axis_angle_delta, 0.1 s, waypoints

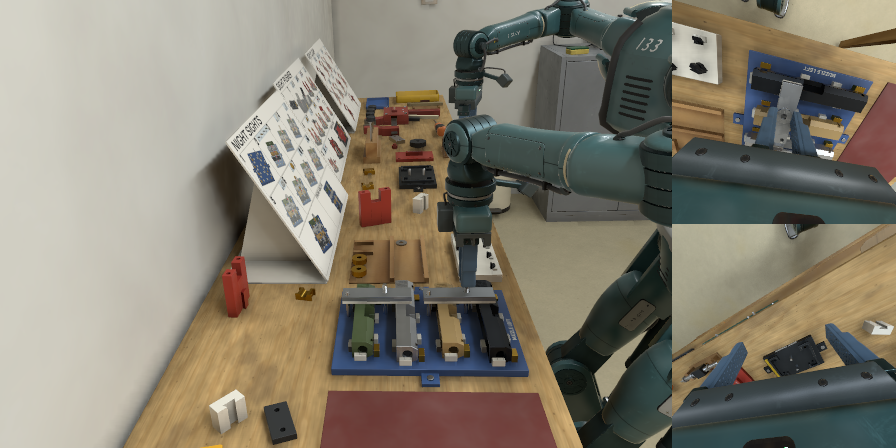R 390 -331 123, 0 0 -100, 15 99 0, 110. L 382 283 77, 0 0 -100, -13 99 0, 20. Base. Camera 387 1065 510, 22 -89 -41, -98 -21 -6

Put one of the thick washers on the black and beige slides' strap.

right position: 0.0 0.0 0.0
left position: 0.0 0.1 -0.6; rotation: -0.44 0.32 0.84 0.3; gripper: 0.0
base: 0.0 0.0 0.0
